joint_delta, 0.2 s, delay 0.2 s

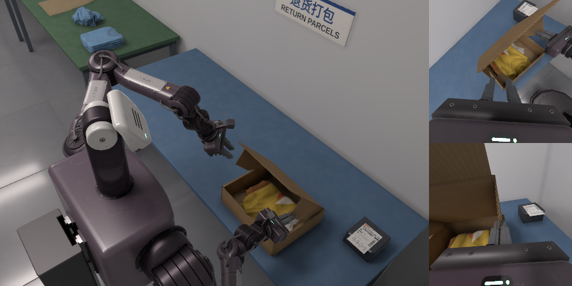R joints 10 26 -53 100 50 -28 22, 585 -130 993, 97 -6 -23, -7 -100 -4, 3. L joints 112 54 -106 125 -60 -15 107, 511 131 1147, 53 -23 -82, -70 -66 -28, 24. Torso joints 843. Base. Camera -97 -502 2042, 46 55 -70, 78 -62 4

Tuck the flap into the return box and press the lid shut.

R500502502502495498505501 L566394504422423644420500 B500500500
